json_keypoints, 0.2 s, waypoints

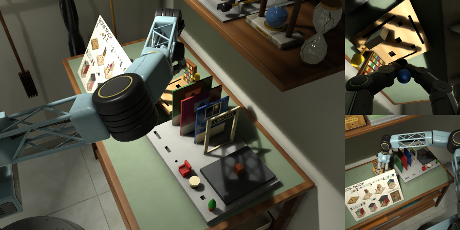R 782 255 161, 13 26 -96, -93 37 -3, 2, tips 0 -14 176, 30 111 167, 0 12 178, -30 110 168. Base. Camera 374 -699 973, 28 64 -71, 92 -40 0
{"arm": {"points": [766.4, 223.9, 275.9, 792.3, 250.4, 161.2, 771.5, 258.7, 160.7], "thumb": [0.0, -14.2, 176.1], "index": [30.3, 110.7, 167.3], "middle": [0.0, 11.5, 178.4], "ring": [-30.3, 110.5, 167.5]}, "base": [0.0, 0.0, 0.000]}

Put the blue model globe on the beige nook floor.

{"arm": {"points": [772.9, 253.3, 231.1, 782.1, 278.8, 113.8, 763.1, 285.0, 115.4], "thumb": [0.0, -10.8, 174.2], "index": [30.3, 110.4, 167.5], "middle": [0.0, 5.1, 175.8]}, "base": [0.1, 0.0, 0.000]}
